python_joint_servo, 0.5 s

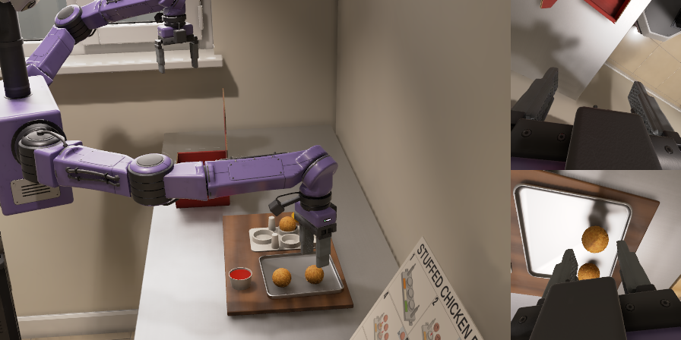R joints 88 55 96 40 -57 -112 17, 578 -577 88, 0 0 -100, 9 -100 0, 53. L joints 132 38 71 81 -13 -129 1, 521 210 327, 0 0 -100, -100 -7 0, 94. Torso joints 735. Base. Camera -20 -1754 880, 34 85 -41, 92 -38 -3
right.servo_j([1.539, 0.952, 1.671, 0.702, -0.998, -1.962, 0.301])
right.gripper.move(0.053)
left.servo_j([2.299, 0.664, 1.238, 1.413, -0.232, -2.250, 0.025])
left.gripper.move(0.094)
torso.move(0.735)
base.move(0.000, 0.000, 0.000)

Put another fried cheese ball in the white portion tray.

right.servo_j([1.503, 0.941, 1.659, 0.684, -1.010, -1.901, 0.257])
left.servo_j([2.298, 0.662, 1.238, 1.411, -0.232, -2.250, 0.025])
